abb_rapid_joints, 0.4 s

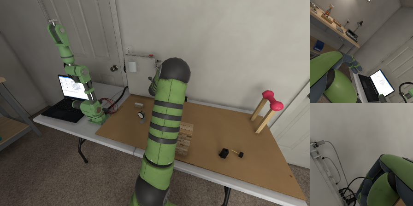R joints 103 9 38 110 42 -38 15, 260 -936 967, 49 -65 -59, -68 -71 21, 0, tips 22 47 92, 15 41 143, 6 33 82. L joints -1 15 -2 100 76 47 -32, 648 95 1160, -6 -97 -25, -100 6 -1, 118, tips 15 27 141, 23 -110 144, 6 -110 144. Torso joints 336. Camera 0 -83 1463, 26 -76 -60, -95 -32 0
T_ROB_R: MoveAbsJ [103.5,9.2,37.5,109.7,42.4,-37.8,14.7], vmax, fine, tool0;
T_ROB_R: g_MoveTo 0.0;
T_ROB_R: Set_thumb [21.9,47.4,91.7];
T_ROB_R: Set_index [15.5,41.2,143.3];
T_ROB_R: Set_middle [6.3,33.1,81.6];
T_ROB_L: MoveAbsJ [-1.3,15.0,-2.0,100.5,76.2,46.7,-32.0], vmax, fine, tool0;
T_ROB_L: g_MoveTo 118.1;
T_ROB_L: Set_thumb [15.1,27.5,140.9];
T_ROB_L: Set_index [23.2,-110.2,143.8];
T_ROB_L: Set_middle [6.1,-110.3,143.7];
Set_torso [335.8];

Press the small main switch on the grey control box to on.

T_ROB_R: MoveAbsJ [102.3,21.3,36.2,90.6,42.3,-29.1,9.1], vmax, fine, tool0;
T_ROB_R: Set_thumb [21.8,47.2,91.6];
T_ROB_R: Set_index [15.4,41.8,143.5];
T_ROB_R: Set_middle [6.2,32.6,81.8];
T_ROB_L: MoveAbsJ [-1.3,15.1,-2.0,100.5,76.2,46.7,-32.0], vmax, fine, tool0;
